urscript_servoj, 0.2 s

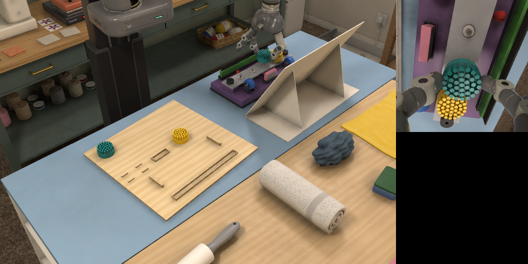R joints -85 60 -65 99 -97 -79 5, 470 368 975, -6 -2 -100, -95 -29 6, 46, tips 0 -36 175, 30 99 175, 0 33 178, -30 100 174. Torso joints 848. Base. Camera 1562 -632 1808, -65 41 -64, 56 83 -4
servoj([-1.4854, 1.0554, -1.1286, 1.7321, -1.6956, -1.3765, 0.0930])
rq_move(178)
set_thumb([0.000, -0.036, 0.175])
set_index([0.030, 0.099, 0.175])
set_middle([0.000, 0.033, 0.178])
set_ring([-0.030, 0.100, 0.174])
set_torso([0.848])
set_base([0.000, 0.000, 0.0000])

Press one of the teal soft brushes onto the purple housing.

servoj([-1.4976, 1.0582, -1.1328, 1.7487, -1.6869, -1.3507, 0.0731])
rq_move(203)
set_thumb([0.000, -0.021, 0.172])
set_middle([0.000, 0.009, 0.171])
set_ring([-0.030, 0.100, 0.175])
set_base([0.000, 0.000, -0.0001])
